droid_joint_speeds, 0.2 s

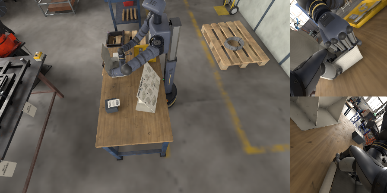R joints 33 8 -55 94 54 -72 -35, 409 110 56, 3 5 -100, -5 100 5, 0, tips 35 65 102, 21 42 63, 6 40 64, -10 38 59, -22 38 55. L joints 87 39 -128 85 -23 34 82, 493 135 41, 0 -13 -99, 4 99 -13, 6, tips 14 -38 124, 21 -59 125, 4 -59 123, -12 -58 121, -27 -58 110. Torso joints 742. Base. Camera 185 1219 1280, 2 -53 -85, -100 6 -6

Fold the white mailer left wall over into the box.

[0.00, 0.00, 0.00, 0.00, 0.00, 0.00, 0.00, 1.00, -0.006, 0.000, -0.003, 0.000, 0.000, 0.000, 0.000, 0.000, 0.000, 0.000, 0.000, 0.000, 0.000, 0.000, 0.000, 0.00, 0.00, 0.00, 0.00, 0.00, 0.00, 0.00, 0.90, -0.003, 0.030, 0.006, 0.001, -0.022, 0.003, -0.001, -0.016, 0.003, 0.000, -0.013, 0.001, -0.002, -0.015, 0.002, 0.000, 0.000, 0.000, 0.00]
